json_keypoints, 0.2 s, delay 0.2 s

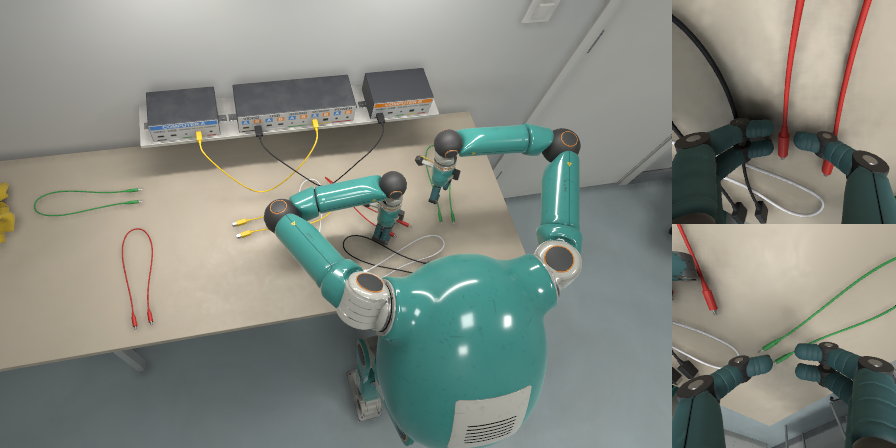R 426 -99 88, -7 -17 -98, 78 -63 5, 21, tips 0 -20 130, 12 18 131, -12 19 131. L 360 61 0, -13 -9 -99, 76 -65 -4, 18, tips 0 18 129, 12 -17 130, -12 -18 131. Base. Camera -224 472 1347, 42 -18 -89, -20 -97 10
{"right": {"points": [433.8, -78.6, 206.0, 409.8, -85.6, 86.8, 441.9, -111.4, 89.0], "thumb": [0.0, -19.9, 129.7], "index": [11.5, 18.3, 130.8], "middle": [-11.5, 18.5, 130.9]}, "left": {"points": [376.4, 71.8, 118.9, 375.0, 48.5, -0.4, 345.9, 73.6, 1.2], "thumb": [0.0, 18.1, 129.3], "index": [11.5, -17.4, 129.9], "middle": [-11.5, -17.6, 130.8]}, "base": [0.0, 0.0, 0.000]}

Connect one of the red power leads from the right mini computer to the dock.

{"right": {"points": [433.9, -78.2, 206.0, 409.7, -85.4, 86.9, 442.1, -111.4, 89.1], "thumb": [0.0, -20.0, 129.8], "index": [11.5, 18.4, 130.7], "middle": [-11.5, 19.3, 130.6]}, "left": {"points": [376.6, 71.8, 119.7, 370.0, 52.9, 0.7, 351.4, 69.0, 1.8], "thumb": [0.0, 11.6, 129.3], "index": [11.5, -9.5, 130.6], "middle": [-11.5, -9.0, 130.8]}}
